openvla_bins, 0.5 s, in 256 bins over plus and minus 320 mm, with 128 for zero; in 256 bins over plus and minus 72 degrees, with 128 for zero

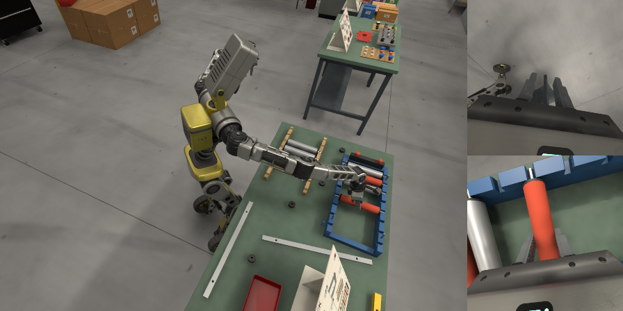R 626 242 1286, 32 75 59, -42 66 -62, 37. L 108 -595 1883, -1 67 74, 95 -23 23, 34. Base. Camera 1155, 2 -67 -74

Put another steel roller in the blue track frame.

128 128 128 128 128 128 120 128 128 128 128 128 128 78 128 128 128
